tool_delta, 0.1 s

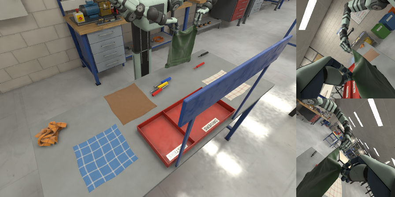R 168 401 999, 40 91 14, 86 -42 30, 0, tips 13 45 102, 19 50 105, 4 32 102, -11 39 102. L 331 398 1113, -27 91 -33, 58 42 69, 0, tips 10 -35 104, 18 -40 105, 7 -44 106, -11 -38 102. Base. Camera 770, -1 72 69, 100 1 0

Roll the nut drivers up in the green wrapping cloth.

R519502502500500499501t503519488i497483493m500497498r500500500 L516512495500500500500t506472485i498517491m497510495r500500500 B500500500
